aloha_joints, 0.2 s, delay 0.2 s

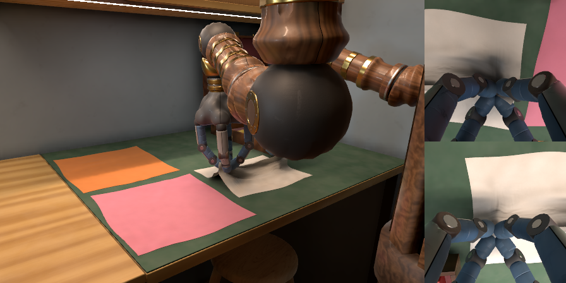R joints -20 -5 4 111 6 -107 -37, 464 -102 48, -6 9 -99, 57 82 4, 7, tips 0 -15 175, 11 -1 174, 0 12 174, -12 0 174. L joints 6 -9 -23 113 4 -105 -17, 434 73 44, -3 -12 -99, -82 57 -4, 5, tips 0 13 176, 10 1 174, 1 -11 174, -12 -2 175. Torso joints 528. Base. Camera -223 471 324, 85 -46 -28, -47 -88 3
[0.105, -0.159, -0.404, 1.980, 0.063, -1.830, -0.293, 0.03, 0.000, 0.013, 0.176, 0.010, 0.001, 0.174, 0.001, -0.011, 0.174, -0.012, -0.002, 0.175, -0.356, -0.081, 0.071, 1.929, 0.111, -1.873, -0.643, 0.04, 0.000, -0.015, 0.175, 0.011, -0.001, 0.174, 0.000, 0.012, 0.174, -0.012, 0.000, 0.174, 0.528, 0.000, 0.000, 0.000]

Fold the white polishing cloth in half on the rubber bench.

[0.105, -0.159, -0.404, 1.980, 0.063, -1.830, -0.293, 0.00, 0.000, 0.010, 0.174, 0.007, 0.000, 0.173, 0.000, -0.008, 0.173, -0.006, 0.000, 0.171, -0.363, -0.085, 0.063, 1.940, 0.103, -1.870, -0.632, 0.18, 0.000, -0.029, 0.179, 0.029, 0.000, 0.179, 0.000, 0.029, 0.179, -0.029, 0.000, 0.178, 0.528, 0.000, 0.000, 0.000]
